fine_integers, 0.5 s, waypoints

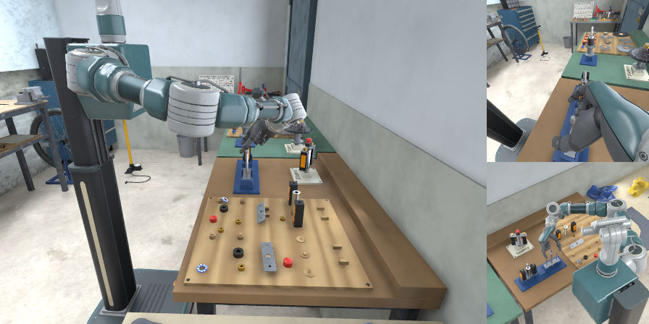R 441 5 138, -63 -3 -77, -3 100 -1, 48, tips 15 4 124, 15 90 125, 7 44 74, -10 40 66, -21 39 60. Base. Camera 498 -869 440, -6 92 -38, 100 7 1
44106,472,13824,309,-24567,250,4796,1498,380,12419,1491,8963,12542,664,4389,7403,-966,4045,6589,-2148,3922,5963,0,0,0

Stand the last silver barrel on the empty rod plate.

44253,384,15138,447,-24617,206,3343,1498,1580,12419,1491,7862,12542,665,4391,7415,-967,4046,6604,-2088,3920,5896,-30,-40,4
